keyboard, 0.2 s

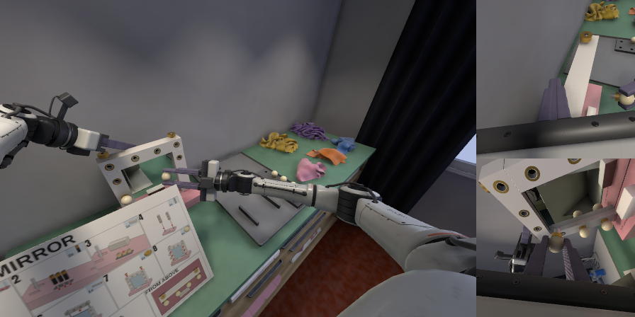R -234 347 424, -100 -5 8, -8 88 -47, 30. L -371 278 499, 30 61 73, 92 0 -38, 0. Base. Head -30 33. Camera 567, 0 55 84, 100 0 0

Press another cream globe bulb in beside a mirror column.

R> a44 r2 s18 i5 q1 j4 x30
